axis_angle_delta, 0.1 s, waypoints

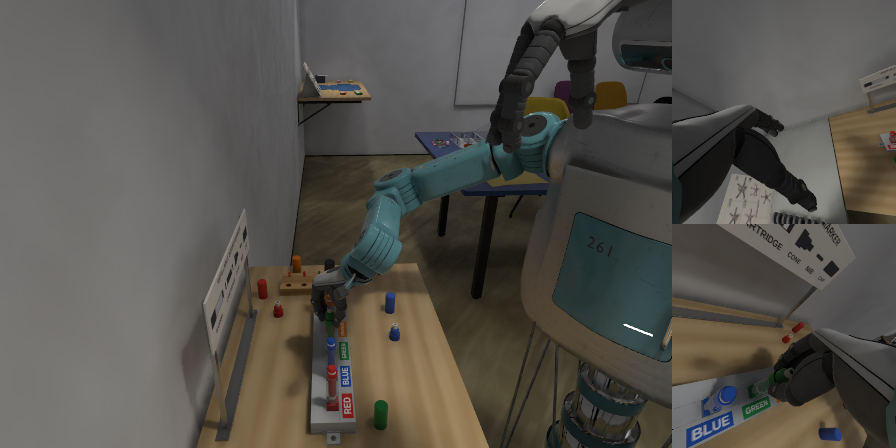R 476 -351 920, 1 1 -100, 18 -98 -1, 17, tips 15 31 124, 23 63 125, 7 63 125. L 472 28 1383, 0 0 -100, -100 0 0, 96, tips 15 12 123, 21 -106 124, 4 -106 125. Base. Camera 834 252 1465, -48 -77 -43, -85 53 -1

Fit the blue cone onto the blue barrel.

right position: -0.1 0.0 0.0; rotation: -0.29 0.92 0.27 0.3; gripper: 0.2; thumb: 0.0 0.3 -0.1; index: 0.0 -0.1 0.0; middle: 0.0 -0.1 0.0
left position: -0.1 0.0 0.0; rotation: -0.35 -0.70 0.62 0.1
base: 0.0 0.0 0.0
